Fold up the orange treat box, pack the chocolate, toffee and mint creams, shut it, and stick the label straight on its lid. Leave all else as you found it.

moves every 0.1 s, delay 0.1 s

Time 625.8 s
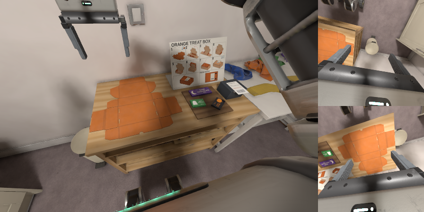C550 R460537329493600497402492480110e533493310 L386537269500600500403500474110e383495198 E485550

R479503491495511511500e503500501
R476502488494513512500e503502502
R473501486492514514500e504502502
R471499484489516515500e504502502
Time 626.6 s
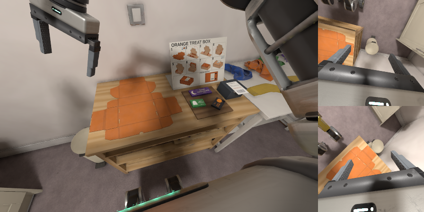C550 R436535316448583481418457537110e535494312 L386538269500600500404500474110e383495198 E485550

R469483483474525516500e506504503
R470480486470526516500e506504503
R472477489466526516500e506504504
R475474493463527515500
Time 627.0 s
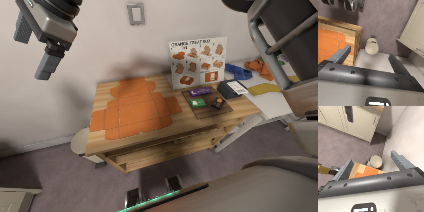C550 R423526310422557475450468581110e537496313 L386537269500600500404500474110e383495198 E485550

R479473498460527514500
R482473505456527515500
R485473512453527515500
R489474520449526515500
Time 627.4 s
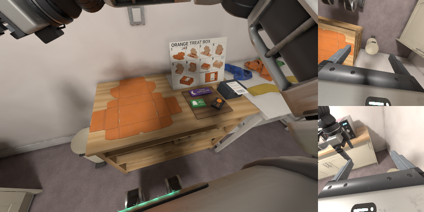C550 R415515311404524485490523597110e539498315 L386538269500600500403500474110e383495198 E485550

R492477528444526516500
R496483538438527517500
R500492547433527518500e497522507
R504505553429527519500e494527507
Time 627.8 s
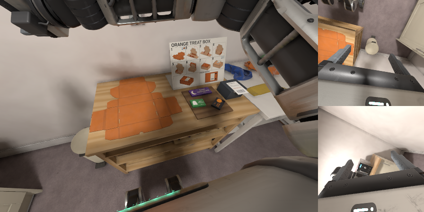C550 R413507324401500511506586551110e539503317 L386538269500600500403500474110e383495198 E485550

R508521555426528520500e492531506
R512539554425529519500e491535505
R515555547426529518500e491538504
R518567534429530516500e491536501
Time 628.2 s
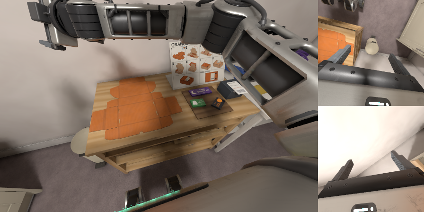C550 R417519348414509550478582447110e537516319 L386537269500600500404500474110e383495198 E485550

R521575519432531512500e492533500
R523579505435531509500e493533498
R527578495440532505500e495530497
R533579490446531498500e497530496
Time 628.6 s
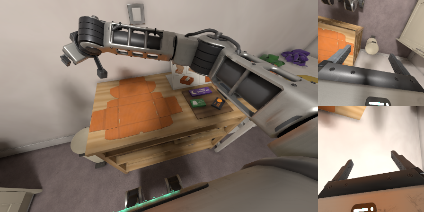C550 R428557354438559552431491429110e533535319 L386537269500600500404500474110e383495198 E485550

R539573492455527492500e499528496
R547566499465522486500e502525496
R554559509475515482500e505521497
R557550514483508481500e508517498
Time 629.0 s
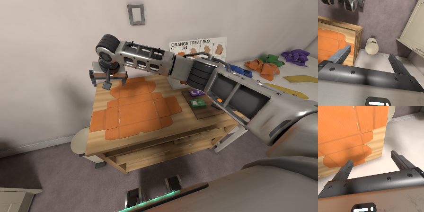C550 R448586353467591527408476467110e534546318 L386537269500600500403500474110e383495198 E485550

R555541515488504482500e508512499
R549533512490502484500e506508499
R542526509491501487500e505507499
R534520505493500490500
